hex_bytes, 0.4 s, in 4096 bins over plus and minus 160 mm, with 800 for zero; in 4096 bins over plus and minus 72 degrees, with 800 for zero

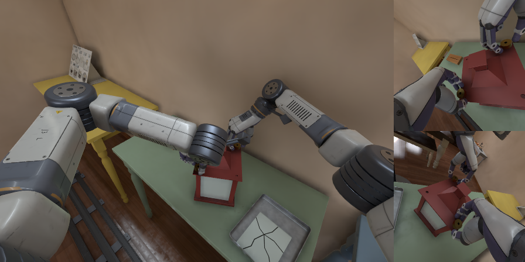R 152 435 461, 0 100 0, -99 0 -15, 29, tips 15 25 124, 24 68 126, 6 69 125, -10 40 66, -22 39 59. L 4 436 361, 0 100 0, 32 0 -95, 28, tips 15 -25 124, 24 -68 125, 7 -68 125, -10 -41 66, -21 -39 59. Base. Camera 1407, 0 62 78, 100 0 0

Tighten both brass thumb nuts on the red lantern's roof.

7F98007FC800800822E0B80F8767E77F47B37F47F37C17F48008008008008008008088107F07FE800823D9080C7A47E880082E80080081F7F3800800800800800800800800800
